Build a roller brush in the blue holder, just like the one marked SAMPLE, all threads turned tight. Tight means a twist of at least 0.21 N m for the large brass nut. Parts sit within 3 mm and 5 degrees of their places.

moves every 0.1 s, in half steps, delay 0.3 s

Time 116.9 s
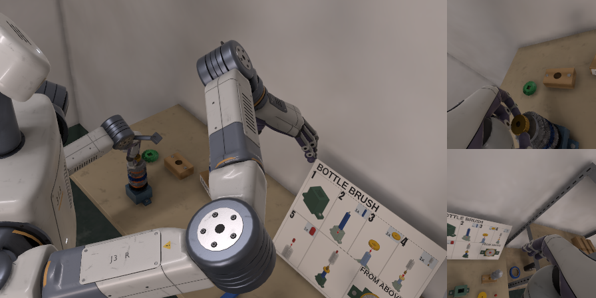C541 R530677458500600500599500512096t515488623i521606624m504606625r487607622l472604602e507644372 L443794578499600501481500402013t518473606i517435608m506455563r490457556l478458551e378751498

L500500500499592498500e461362629
L500502500499576498500e493400597
L500502500499570498500e511438569
L501500502498568501500e521476543
L501500502500570500500e528522514
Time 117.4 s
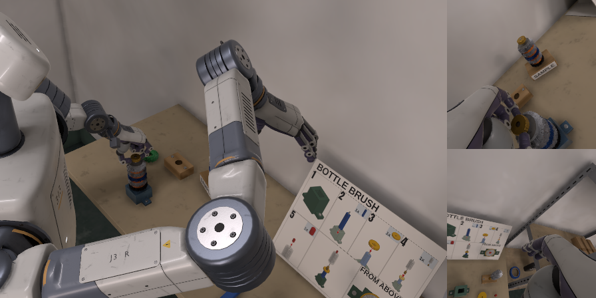C541 R530677458500600500599500512096t515488623i521606624m504606625r487607622l472604602e507644372 L443794578500600501408500461013t518472606i517434608m506455563r490457556l478458551e355714532

L503500501499574498500e537546503
L502500499499582498500
L502502499500596500500
L502502499501606502500
L502500499501608502500
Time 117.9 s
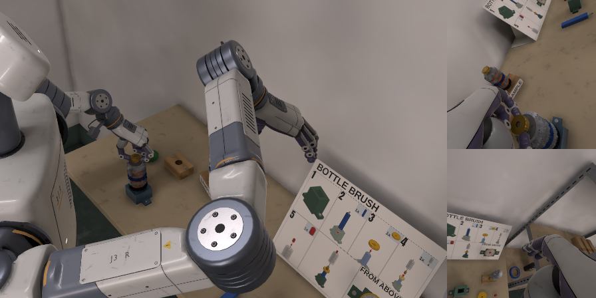C541 R530677458500600500599500512096t515488623i521606624m504606625r487607622l472604602e507644372 L444794578500600500404500526013t518472606i517434608m506455563r490457556l478458551e363717539

L502500499500590500500t499497499i501504499
L500500500498556501500t500499500i500501500
L500500500498528501500t500502500i500498500
Lt500505501i500497499
Lt499504500i499497500
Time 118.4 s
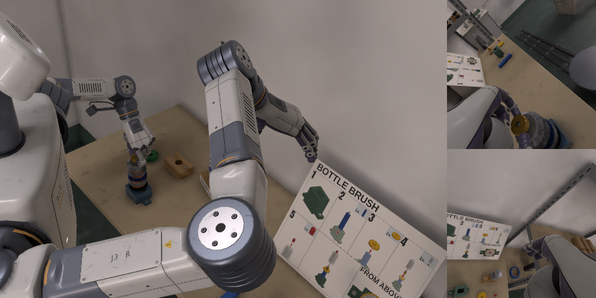C541 R531677458500600500599500512096t515488623i521606624m504606625r487607622l472604602e507644372 L444794578501600500452500588013t517473606i517434608m506455563r490457556l478458551e380714552

L500500500
Li500498500m500501504r500501502l500501501
L500500500500488500500m500500506r500502506l501502505
L500500500500454500500m500500506r500501504l500502504
L498500501500420500500m500500506r500503504l501502504e436508459
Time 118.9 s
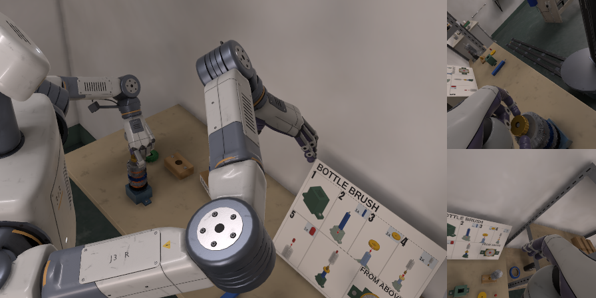C541 R530677458500600500599500512096t515488623i521606624m504606625r487607622l472604602e507644372 L444794578500600500456500590019t517477607i517430608m506455563r490457556l478458551e381714553

L496500500502400499500m500501505r500502504l500501504
L496498500502392499500m500501504
L496498502500394500500
L500498500500398500500r500500502l501500502e446524423
L502498499501402497500e467564397
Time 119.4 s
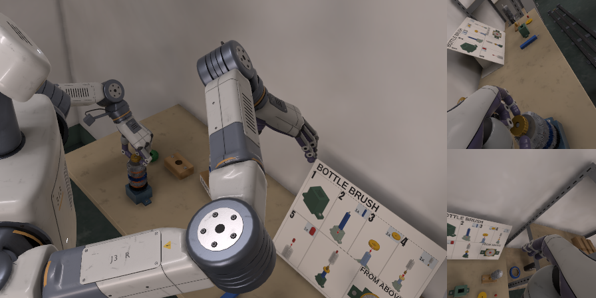C541 R530677458500600500599500512096t515488623i521606624m504606625r487607622l472604602e507644372 L444794578500600500409500541019t517477607i517429608m506457573r490461564l478461558e366717542

L502498499503404497500r500499501e491592377
L499500498502400499500r500499501e516600374
L500500500500398500500
L500500500500396500500
L500500500501394502500e587586402
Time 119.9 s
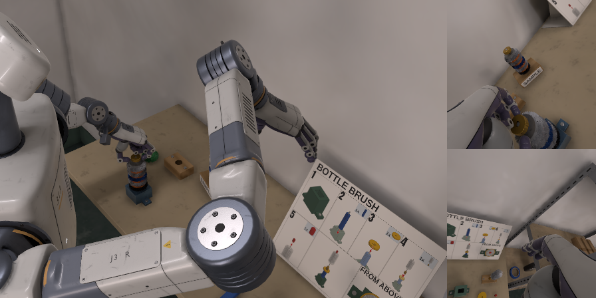C541 R530677458500600500599500512096t515488623i521606624m504606625r487607622l472604602e507644372 L443794578500600500407500463019t517477607i517429608m506457574r490460565l479461560e358727522

L501500497501394502500e579558443
L503500497501390502500e564536487
L501500497501386502500e559524524
L500498500501384502500e564518550
L501498502501386502500e590524541
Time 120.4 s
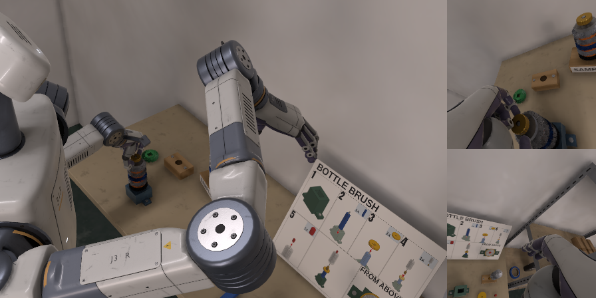C541 R530677458500600500599500512096t515488623i521606624m504606625r487607622l472604602e507644372 L443794577501600499485499401019t517477607i517429608m506457574r490460566l479461560e377751497

L503498501499384503500
L505498498499386503500e641528511
L507498497499392503500
L504498498499408503500t501495500i500505500e623502511
L501500497496438502500
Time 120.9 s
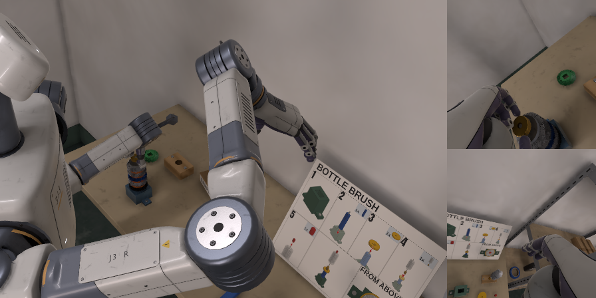C541 R530677458500600500599500512096t515488623i521606624m504606625r487607622l472604602e507644372 L443794577502600501571499430019t517477607i517429608m506457574r490460566l479461560e396756503

L501502497498468501500i500505500e551496501
L500500500t500499500i500500499
Lt500500499i501502499r500500499
L500500500498500501500t500497498i501505498m500500497r500500497l500500498
Lt500494497i501508497
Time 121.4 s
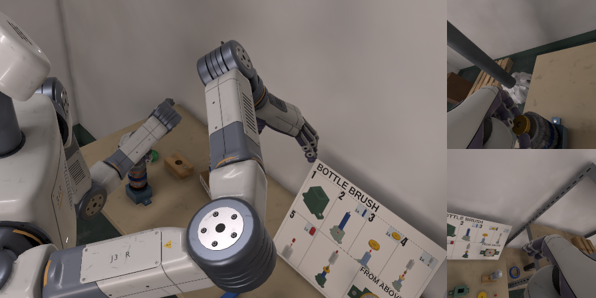C541 R530677458500600500599500512096t515488623i521606624m504606625r487607622l472604602e507644372 L444793577501600501598499481013t517473607i517433608m506457574r490460566l479461560e421757504

Lm500500497r500500497l501500497
L500500500500510500500t501493498i501508498m500500497r500500497
L500498500500542500500t501493498m500500497r500500497l501499497
L498498501500576500500m500500497r500500497
L498500501500600500500i501508497m500500497r500500497l500500498e383500482
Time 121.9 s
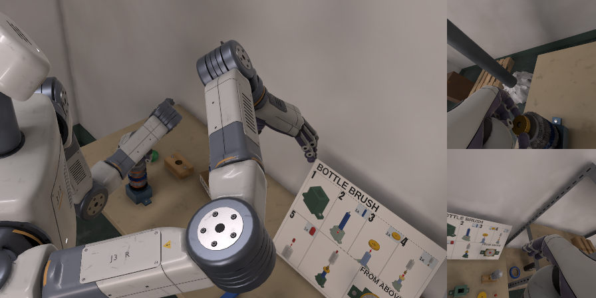C541 R530677458500600500599500512096t515488623i521606624m504606625r487607622l472604602e507644372 L443794577500600500598500481012t517473606i518435607m506457571r490460563l479461557e422757504

L499500503502610499500m500500497l500500498e353482500
L499500503502614499500m500500497r500499497l500500498e340462519
L499500503500616500500t500494498i501507497m500500497l500499498
L501500502499614498500m500499498
L501500502499614498500r499499499l500499499
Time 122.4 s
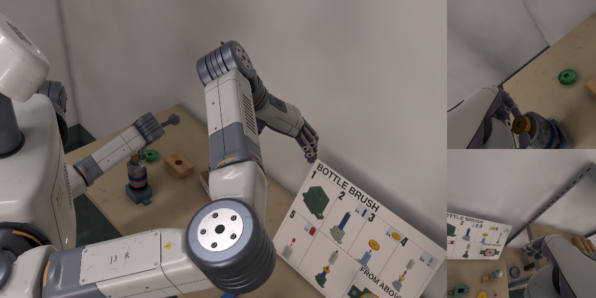C541 R530677458500600500599500512096t515488623i521606624m504606625r487607622l472604602e507644372 L443793577499600501547501412012t518472606i517435608m507457565r491460558l479460553e390754503

L501500502499614498500t500495498m500499499l500499499
L502500504499612498500r499499499e401368597
L502500504499608498500
L502500504499600498500
L501500502499580498500e503356624
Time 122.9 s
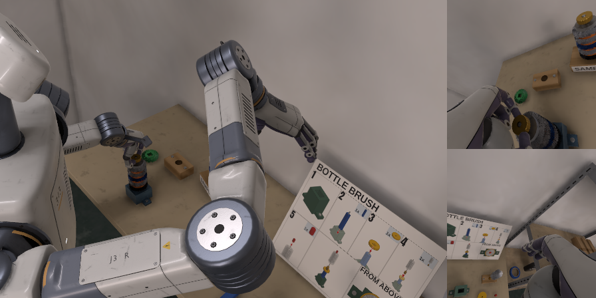C541 R530677458500600500599500512096t515488623i521606624m504606625r487607622l472604602e507644372 L443793578499600500457500410012t518472606i517435608m506455563r490459556l478459551e363738512

L501500502497558499500e521402587
L501500502497546499500e520452546
L501500502500544500500e515480524
L501500502502544499500e510504509
L501502502500552500500e509540490
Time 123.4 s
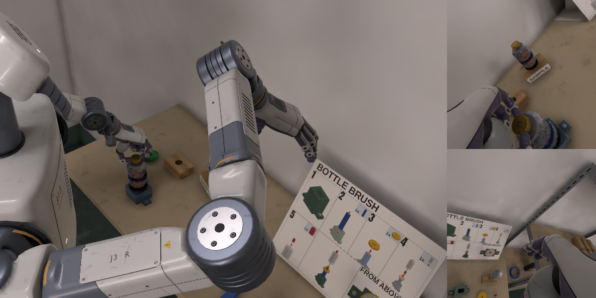C541 R530677458500600500599500512096t515488623i521606624m504606625r487607622l472604602e507644372 L444794578500600500406499466012t518472606i517435608m507455563r490458556l478459551e357701543

L503502501500562500500e513570475
L504500498499570498500e524574480
L502500499500580500500
L502502499500598500500
L504502498500608500500
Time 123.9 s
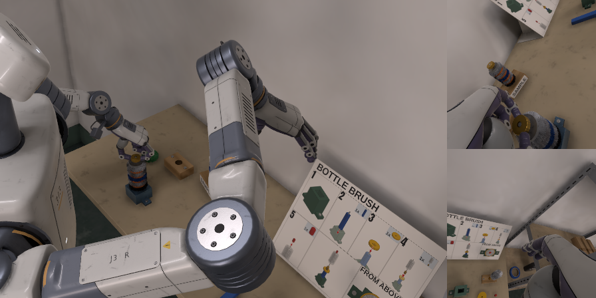C541 R530677458500600500599500512096t515488623i521606624m504606625r487607622l472604602e507644372 L444794578500600501400500509012t518472606i517435608m507455563r490458556l478459551e360708542

L502500499500604500500
L500500500501584502500t500497499i501504499r500499500
L500500500501552502500t499500500i500501500r500500499
L499500498499524503500t500502500i500498500r500501500
Lt499504500i499496500r500501500
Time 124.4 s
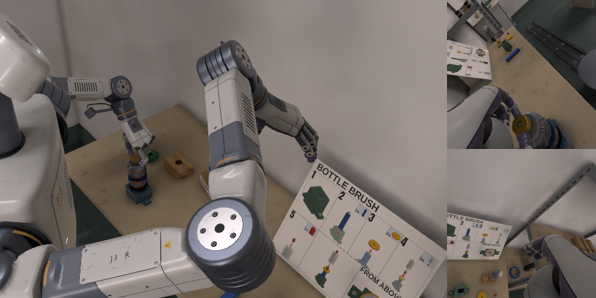C541 R530677458500600500599500512096t515488623i521606624m504606625r487607622l472604602e507644372 L445794578501600500447500585012t518472606i517435608m507455563r490458556l478459551e378712553

L498500501t499504500
Lr500499500
Lt500501500i500499500m500501504r500500503l500501502
L502500499500480500500m500501506l500502505
L500500500502446499500m500500507r500501507l500501504e455504474
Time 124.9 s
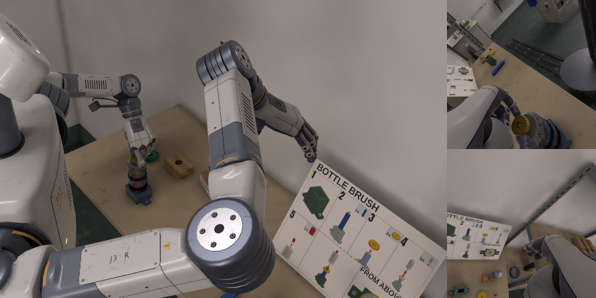C541 R530677458500600500599500512096t515488623i521606624m504606625r487607622l472604602e507644372 L444794578500600500456500590019t517477607i517431608m507455563r490459556l478459551e381712555

L497502499502414499500m500500506
L496500500500398500500m500500505r500500503l501500502
L496498502499390498500m500500504r500500502
L498498501501394497500r500500502l500500502e431520424
L500500500502398499500r500500502l500500502e448548407
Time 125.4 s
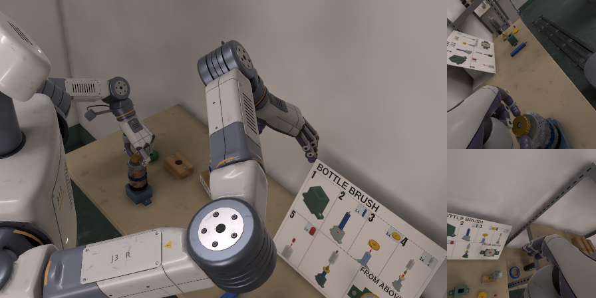C541 R530677458500600500599500512096t515488623i521606624m504606625r487607622l472604602e507644372 L444794578499600500417499555019t517477607i517430608m507456572r490460563l478460556e369714547

L500498500502402499500r500500502e473582385
L500498500502402499500e496598375
L500500500502400499500l500500501e523602376
L500500500502398499500
L499500498500396500500e575596388
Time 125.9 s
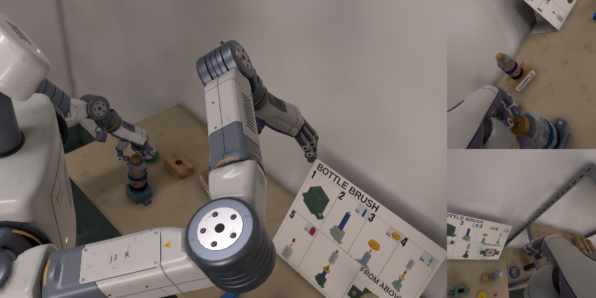C541 R530677458500600500599500512096t515488623i521606624m504606625r487607622l472604602e507644372 L443794578500600500406500467019t517477607i517430608m506456574r490460566l478460558e359728521

L501500497501396502500l501501501e584578414
L503502497501392502500e575554453
L502502499501388502500e564534496
L500500500501386502500e560522532
L500500500501386502500e569518550
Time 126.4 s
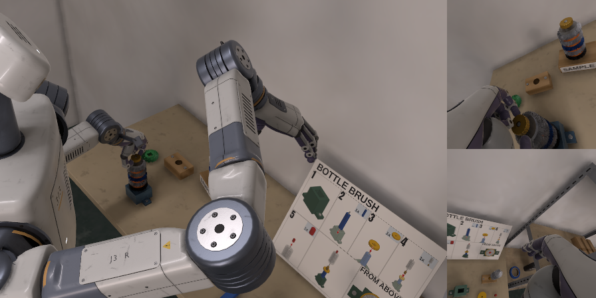C541 R530677458500600500599500512096t515488623i521606624m504606625r487607622l472604602e507644372 L443794578501600499461500408019t517477607i517430608m506456574r490460566l479461560e371747499

L503498501501384502500e598526537
L503498501499384503500
L504500498499390503500
L505500496499394503500
L505500496497414503500t500495500i501505500
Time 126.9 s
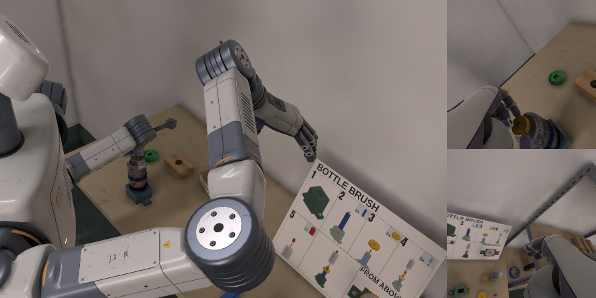C541 R530677458500600500599500512096t515488623i521606624m504606625r487607622l472604602e507644372 L443794578502600501567499426019t517477607i517430608m506456574r490460566l479461560e397756504

L504500498496446502500e579498506
L500498500498474501500i501505500
Lt500497500i500499500
L500500500501498502500t500500499i500503498l500500499
Lt500497498i500506497m500500498r500500497l500500498
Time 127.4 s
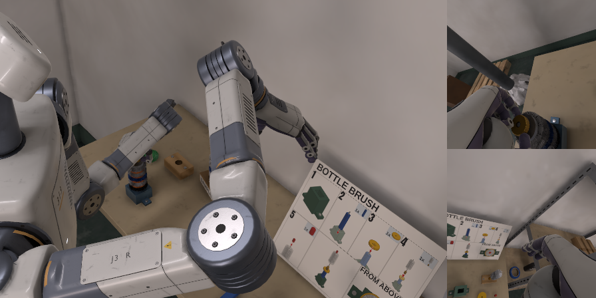C541 R530677458500600500599500512096t515488623i521606624m504606625r487607622l472604602e507644372 L444794577501600500598499481014t517473607i518433608m506456574r490460566l479461560e421758505

Lt500495497i501509496m500500497l501500497
L500500500500516500500m500500497r500500497
L500498500500550500500t501493498i502508497m500500497r500500497l501499497
L497498499500582500500m500500497r500500497
L497500499500604500500m500500497r500500497l500500498
